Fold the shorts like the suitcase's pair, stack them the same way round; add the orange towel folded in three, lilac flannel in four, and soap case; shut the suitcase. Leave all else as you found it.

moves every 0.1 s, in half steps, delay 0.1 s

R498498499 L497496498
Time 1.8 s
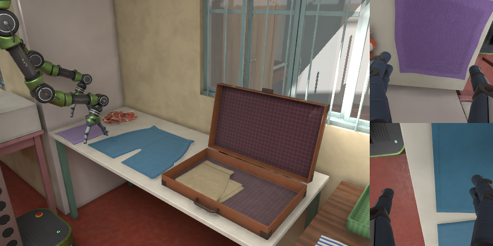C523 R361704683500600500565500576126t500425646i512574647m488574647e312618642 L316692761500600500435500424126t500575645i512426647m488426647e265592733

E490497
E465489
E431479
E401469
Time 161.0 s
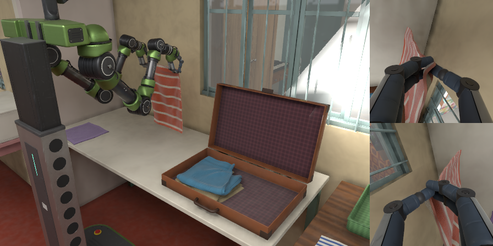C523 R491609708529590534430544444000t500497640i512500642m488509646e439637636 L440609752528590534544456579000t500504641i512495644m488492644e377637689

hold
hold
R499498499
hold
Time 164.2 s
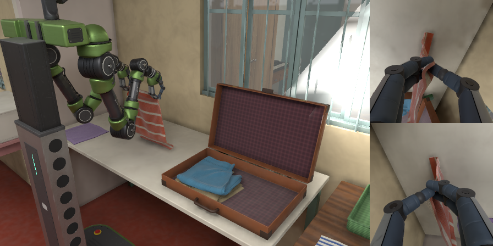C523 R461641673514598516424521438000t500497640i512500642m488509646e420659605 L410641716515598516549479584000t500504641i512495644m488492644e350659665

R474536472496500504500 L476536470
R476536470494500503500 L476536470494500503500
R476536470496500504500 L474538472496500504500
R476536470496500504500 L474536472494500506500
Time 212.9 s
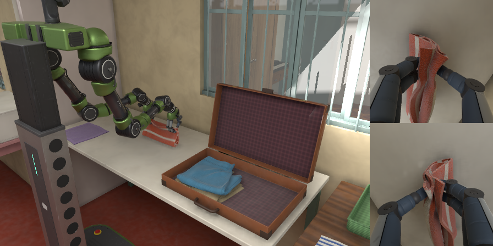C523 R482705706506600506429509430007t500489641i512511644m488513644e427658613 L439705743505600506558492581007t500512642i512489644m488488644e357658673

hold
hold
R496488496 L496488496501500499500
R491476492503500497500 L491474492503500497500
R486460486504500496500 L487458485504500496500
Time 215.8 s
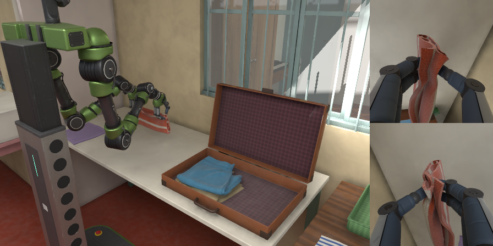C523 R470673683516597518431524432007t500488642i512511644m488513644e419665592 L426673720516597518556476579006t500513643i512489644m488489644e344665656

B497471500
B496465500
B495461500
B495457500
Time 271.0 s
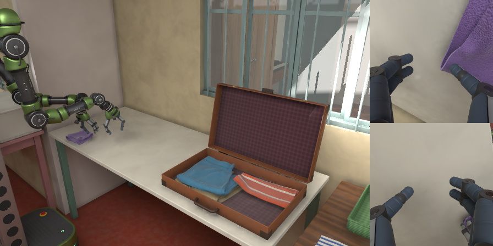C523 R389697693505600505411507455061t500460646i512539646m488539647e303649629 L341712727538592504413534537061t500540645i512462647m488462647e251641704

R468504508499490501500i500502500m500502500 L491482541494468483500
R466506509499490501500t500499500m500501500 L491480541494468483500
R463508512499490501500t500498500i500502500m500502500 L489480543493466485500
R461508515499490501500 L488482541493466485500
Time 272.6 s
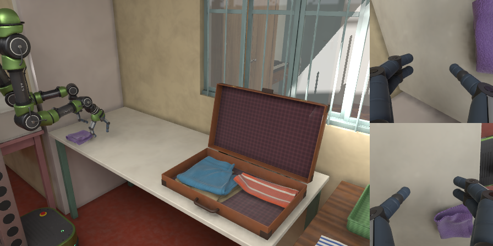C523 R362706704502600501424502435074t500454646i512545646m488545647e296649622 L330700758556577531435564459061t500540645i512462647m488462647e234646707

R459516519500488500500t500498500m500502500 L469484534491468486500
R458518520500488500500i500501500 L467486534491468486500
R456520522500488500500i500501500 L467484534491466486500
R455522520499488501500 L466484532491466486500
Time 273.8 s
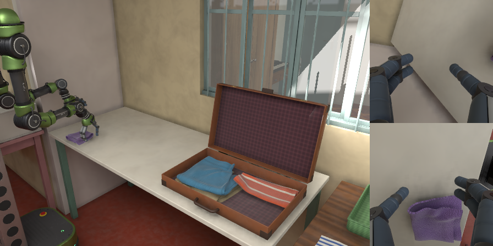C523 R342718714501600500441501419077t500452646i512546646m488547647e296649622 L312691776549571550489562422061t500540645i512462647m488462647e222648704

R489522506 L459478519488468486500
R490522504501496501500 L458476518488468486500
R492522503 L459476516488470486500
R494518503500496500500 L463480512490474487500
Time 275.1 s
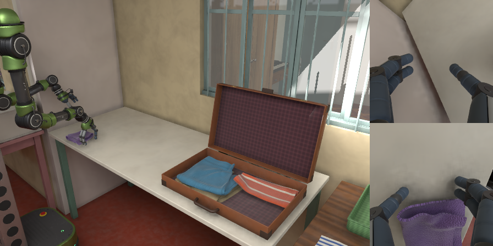C523 R340725716501600500445500417077t500452646i512546646m488547647e297649623 L300685782542571556523551417061t500540645i512462647m488462647e217649700

R492502506501500501500
R490502507
R487500507
R486498509
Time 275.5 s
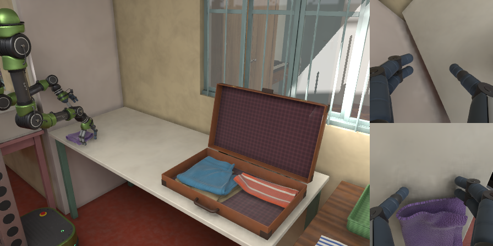C523 R338725717500600500445500417077t500452646i512546646m488547647e297649624 L300685781542571556523551417061t500540645i512462647m488462647e217649700

R486498509
R487500510
R487500510
R487498510
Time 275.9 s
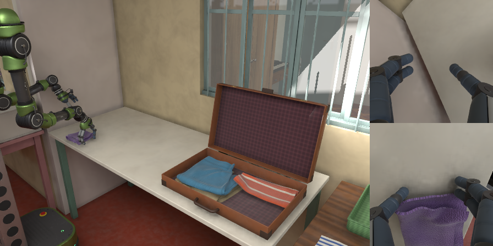C523 R336725719500600500445500417077t500452646i512546646m488547647e298649625 L300685781542571556523551417061t500540645i512462647m488462647e217649700

R489498506
R490498504
hold
R497500500
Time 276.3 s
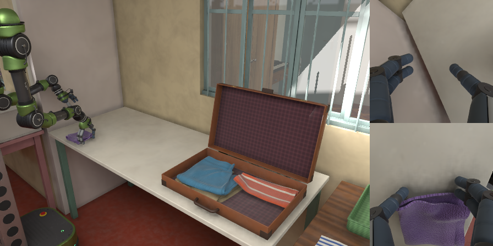C523 R334725720500600500445500417077t500452646i512546646m488547647e298649626 L300685781542571556523551417061t500540645i512462647m488462647e217649700

hold
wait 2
R504496493
R510494490
R513486484499500501500
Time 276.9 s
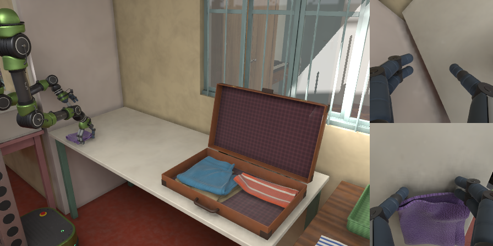C523 R335725720500600500445500417077t500452646i512546646m488547647e298649625 L300685781542571556523551417061t500540645i512462647m488462647e217649700

R513478484
R507468490
R500462494500502500500t500497500i500503500m500503500
R492460503
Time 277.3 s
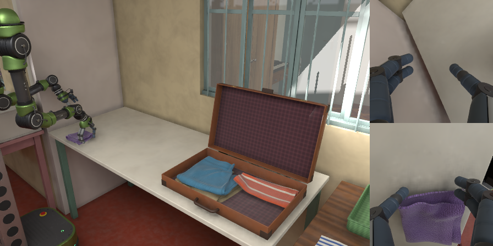C523 R336720718499600500445499417079t500452646i512547646m488547647e297649623 L300685781542571556523551417061t500540645i512462647m488462647e217649700

R485464507501504499500t500496500i500504500m500504500
R476474513501506499500
R469484517501506499500t500497500i500504500m500504500
R468490522501506499500
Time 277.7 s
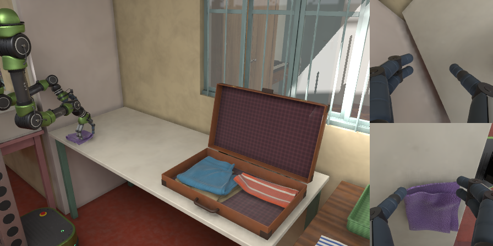C523 R334715720500600500442500418085t500448646i512550647m488551647e297649623 L300685781542571556523551417061t500540645i512462647m488462647e217649700

R466492523t500496500i500504500m500504500
R466494523501504499500
R465496525501504499500
R465502522501506499500
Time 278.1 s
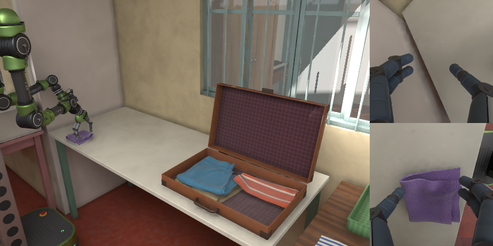C523 R328714724501600501440502420093t500444646i512554647m488555647e298649626 L300685781542571556523551417061t500540645i512462647m488462647e217649700

R466508520501506499500i500501500
R472518517
R479524513503504500500
R487526507
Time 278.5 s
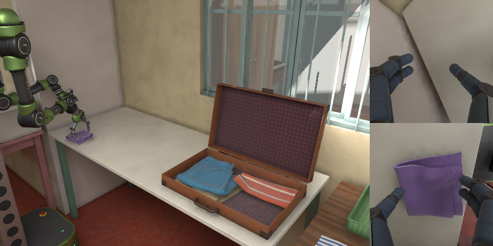C523 R322717728502600502437503422094t500444646i512555647m488555647e298649629 L300685782542571556523551417061t500540645i512462647m488462647e217649700

R493522502
R497514500
hold
hold
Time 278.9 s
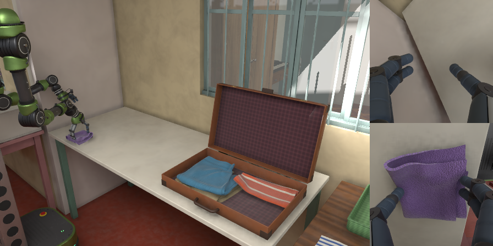C523 R321720729502600502437503423094t500444646i512555647m488555647e298649629 L300685781542571556523551417061t500540645i512462647m488462647e217649700

hold
Rt500499500
R500502497
R500504497
R500506497
R499506499
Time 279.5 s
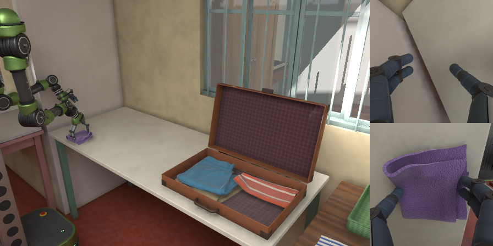C523 R321721729502600502437503422095t500443646i512555647m488555647e298649629 L300685781542571556523551417061t500540645i512462647m488462647e217649700

hold
Rt500501500
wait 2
R501502499
hold
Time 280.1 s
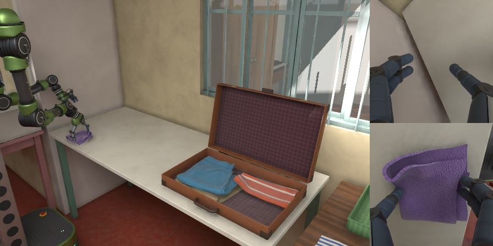C523 R321721729502600503437503423094t500443646i512555647m488555647e298649629 L300685781542571556523551417061t500540645i512462647m488462647e217649700

R497500500
R494498503
R493500504
R493500504
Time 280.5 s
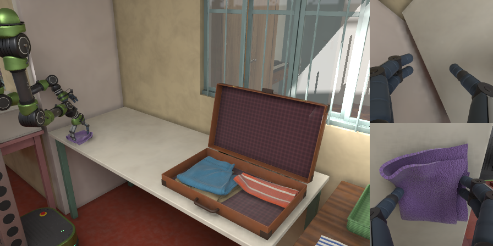C523 R321721729502600503437503423095t500444646i512555647m488555647e298649630 L300685781542571556523551417061t500540645i512462647m488462647e217649700

R493500504
R493500504
R493502504
R492500503
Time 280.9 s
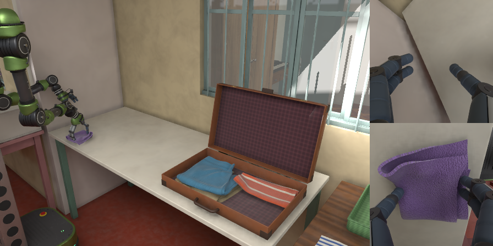C523 R319722730502600503437503422095t500444646i512555647m488555647e298649631 L300685781542571556523551417061t500540645i512462647m488462647e217649700

R493500502
R494500503
R494502503
R493500504t500500499
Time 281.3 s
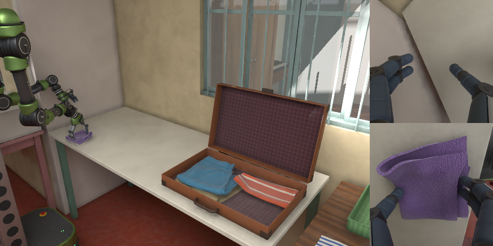C523 R318722731502600503437503423095t500444646i512555647m488555647e298648632 L300685781542571556523551417061t500540645i512462647m488462647e217649700

hold
hold
hold
R499482499 L501500496t500499500
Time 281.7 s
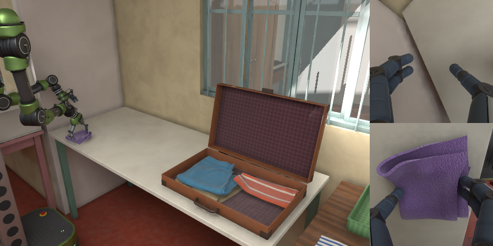C523 R318722732502600502437503423095t500443645i512555647m488555647e298648632 L300685782542571556523551417061t500540645i512462647m488462647e217649700

R499466499t500500501 L506504494497496500500i500501500m500501500
R501454496500502500500 L515514487492490503500t500495499i500504499m500504499
R508452491501504501500t500503501 L528524480486484503500t500498500i500502500m500503500
R527456478501508504500t500502500i500498500m500499500 L541536470480478506500t500493499i500506499m500506499
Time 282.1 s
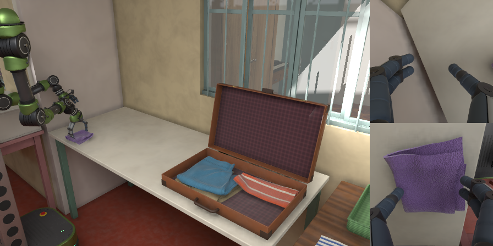C523 R319714731501600503436503424093t500445646i512555647m488555647e298649631 L303688779537575555528547416055t500537645i512464647m488464646e218649701

R546466464502512507500t500503500i500496500m500497500 L546540461477476506500t500500501i500501500m500500501
R562474454503514508500t500508500i500493500m500494500 L546540456477474506500m500500501
R570478445503512508500t500503500i500497500m500497500 L543538453479476507500t500501500i500499500
R573482442503512508500t500506500i500495500m500496500 L540536450479476507500m500501500
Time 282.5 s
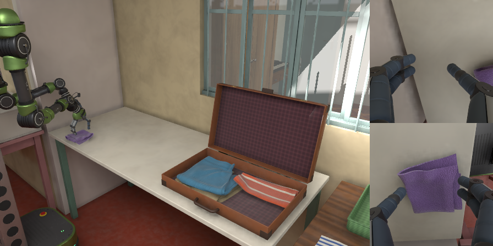C523 R328710724497600504430501428083t500450646i512550647m488551647e298649625 L310695773527583549539538416054t500536646i512465646m488465647e223648704

R573486440502512507500t500514499i500488500m500488500 L539534446479476507500t500499500
R573490442503516508500t500502500i500498500m500499500 L539536440477476509500t500495500i500504500m500504499
R573492442504520510500t500510500i500491500m500491500 L540536433479474510500t500498500i500502500m500502499
R576494442504524513500t500497500i500501500m500500499 L540536427478474512500t500494499i500505499m500506499
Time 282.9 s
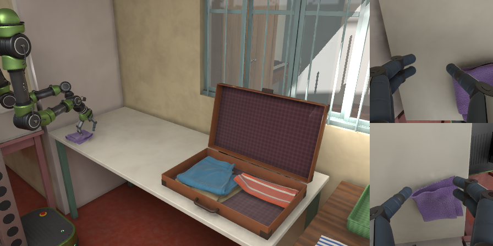C523 R343708713490599508423497437066t500460646i512542647m488543647e296649620 L318703760513591540551529419048t500533645i512467646m488468646e228647706

R577496444504524513500t500499500i500498500m500497500 L539532423478472512500t500501500i500501500m500501500
R576496442504524513500 L536530420480474512500m500499500
R574496444504524513500t500502500i500497500m500497500 L531528419480474512500
R574496444504524513500t500507500i500495500m500495500 L529528416480474512500
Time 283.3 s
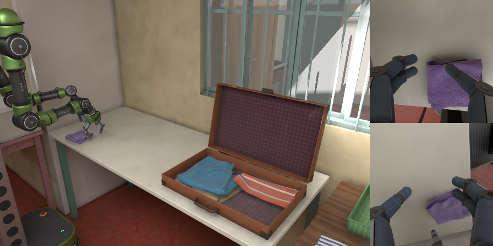C523 R355707704484598512415493447067t500457646i512541647m488542647e294649620 L324708748501595531561524425048t500533645i512468646m488468646e235646706

R576498445503522511500t500503500i500497500m500497500 L527524415480474512500
R576498445504522510500t500506499i500495499m500495499 L526522413482476513500
R573496448504522510500t500514497i500489498m500488498 L521520415485476513500
R560498455503518508500t500503500i500498500m500498500 L517516428486480512500
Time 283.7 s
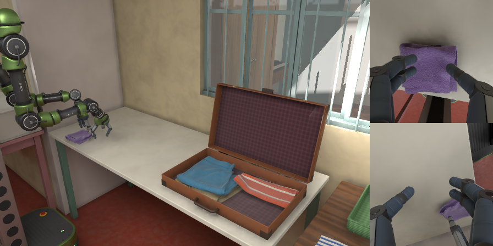C523 R369707694479596518410487459051t500467644i512534646m488534646e296649624 L328712732489597519571521433048t500533645i512468646m488468646e241644706

R545498465502514507500t500496501 L511510443489484509500
R525498480i500504501 L505504466
hold
Rt500499500
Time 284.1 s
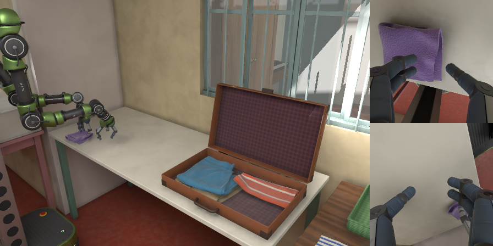C523 R375707690476595520408485465055t500463645i512536647m488536646e299649625 L330714725484598514575521437048t500533645i512468646m488468646e243644705

R497498500
hold
hold
L497504500501500501500t500496500i500503500m500502500
L497508500503500503500t500498500i500501500
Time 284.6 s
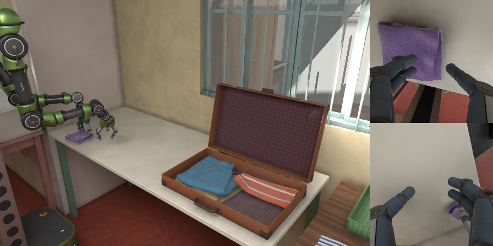C523 R375707690477595520408485465055t500463645i512536647m488536646e299649625 L330714725484598514574521437047t500533645i512469646m488468646e243644705

L499514499506500506500t500494499i500505500m500505500
L499520499507500507500t500499500i500501500m500502500
L500522497507500507500t500496500i500503500m500502500
L499524499507500507500t500502500i500499500m500499500
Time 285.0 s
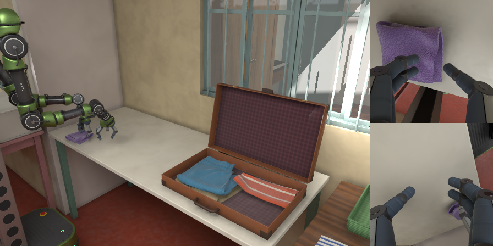C523 R375707690477595520408485465055t500463645i512536647m488536646e299649625 L330717725480597517574526438041t500529645i512472646m488471646e246643705

L499524499t500502500
L499524499503500503500
L499520499501500501500
L497514500
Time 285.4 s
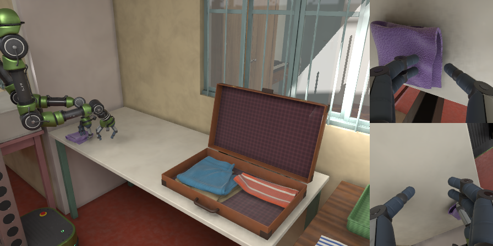C523 R375707690477595520408485465055t500463645i512536647m488536646e299649625 L330721724477595519573530438043t500530645i512471646m488470646e248642705

L497508500
hold
hold
hold
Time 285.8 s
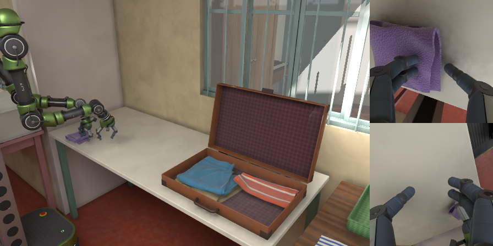C523 R375707690477595520408485465055t500463645i512536647m488536646e299649625 L330723724477595520573530438043t500531645i512471646m488470646e249642705

hold
L497500500
L497502500
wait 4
L497500500
hold
hold
L499500499
hold
hold
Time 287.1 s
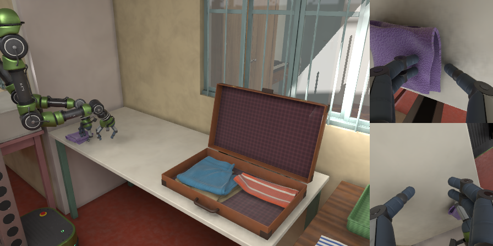C523 R375707690477595520408485465055t500463645i512536647m488536646e299649625 L330724724477595520573530438042t500530645i512471646m488470646e249642705

L497500500t500501501
Li500499500
L499502499496502496500
L499504499494502494500
L497502500493500493500t500502500
L496500501t500498500i500501500m500501500
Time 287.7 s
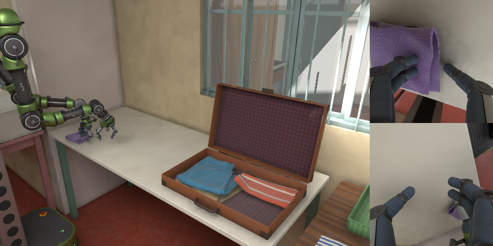C523 R375707690477595520408485465055t500463645i512536647m488536646e299649625 L330724724480597517573526437042t500529645i512470646m488470646e248642705

L496498501t500494499i500505500m500504500
L494498503500500500500t500485496i500511498m500510498
L494498503503500503500t500476491i500519495m500519495
L494500503504500504500t500471486i500525491m500525492
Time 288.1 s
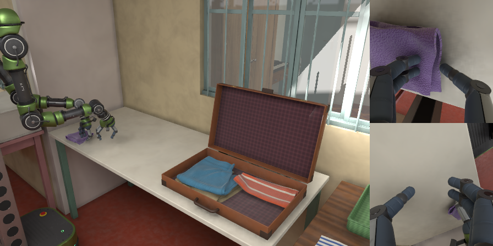C523 R375707690477595520408485465055t500463645i512536647m488536646e299649625 L330724725480597517573526437018t500515641i512480645m488479644e247642705

L496502501504500504500t500482492i500518494m500518495
L496502501504500504500t500495500i500508499m500508499
L494500503506500506500t500501503i500503501m500503501
L494500503506500508500t500501503i500502501m500502501
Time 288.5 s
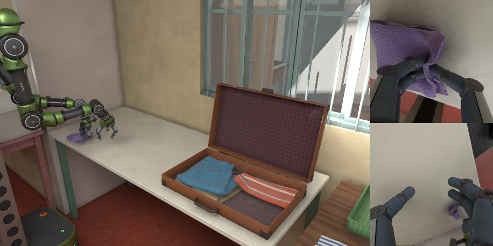C523 R375707690477595520408485465055t500463645i512536647m488536646e299649625 L329724725476595520572531438002t500507640i512488644m488488644e248642705

L493502502506500508500t500506503i500498501m500498501
L494502503507500507500t500510504i500496502m500496502
L494500503509500508500t500510504i500495502m500494502
L493500504510500510500t500503502i500498501m500498501
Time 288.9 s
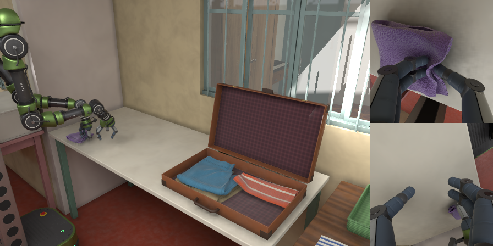C523 R375707690477595520408485465055t500463645i512536647m488536646e299649625 L329724726472593524571537440014t500516644i512485645m488485645e251641705

L494500503509500511500t500493498i500504499m500504499
L493502502509500511500t500483493i500512496m500512496
L496500501509500511500t500475487i500519492m500519492
L496500501509500508500t500476485i500521490m500521490
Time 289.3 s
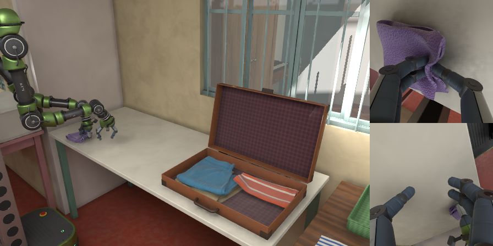C523 R375707690477595520408485465055t500463645i512536647m488536646e299649625 L328724727465589529568545442001t500507641i512489644m488489644e254639705

L496500501506500506500t500478487
Li500520491m500520491
L497500500501500501500
hold
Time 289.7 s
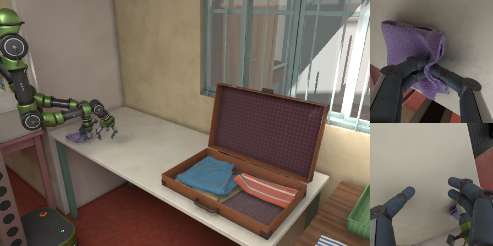C523 R375707690477595520408485465055t500463645i512536647m488536646e299649625 L327724727463587532566549443000t500506641i512490644m488490644e256639704

hold
Lt500478487i500520490
Lm500520490
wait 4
L496492501
L493484504499500499500
L489472506497500497500
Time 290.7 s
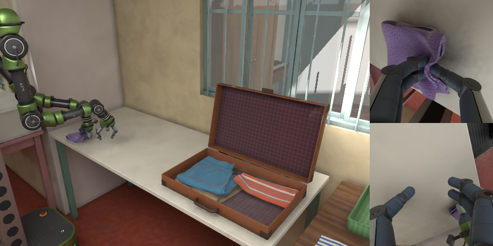C523 R375707690477595520408485465055t500463645i512536647m488536646e299649625 L327723727463587532566549443000t500506641i512490644m488491644e255639704

L486462509497500497500
L483458512496500496500
L482456513497500494500
L479460516497500494500
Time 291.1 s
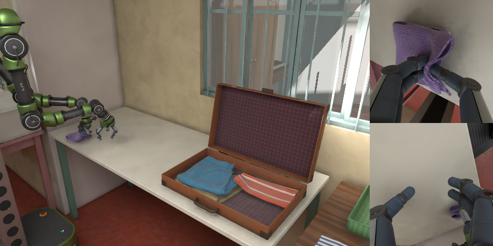C523 R375707690477595520408485465055t500463645i512536647m488536646e299649625 L325716729465589530568546442000t500506641i512490644m488491644e249642704

L478460517496500496500
L475464520494500494500
L473466522494500494500
L469470523494500494500
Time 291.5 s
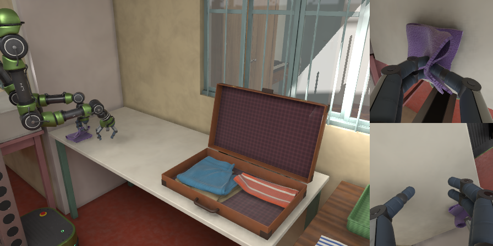C523 R375707690477595520408485465055t500463645i512536647m488536646e299649625 L322710732468591527569542441000t500506641i512491644m488491644e243644705

L469470523494500494500
L468472524496500493500
L468474524494500492500
L465478527493500493500
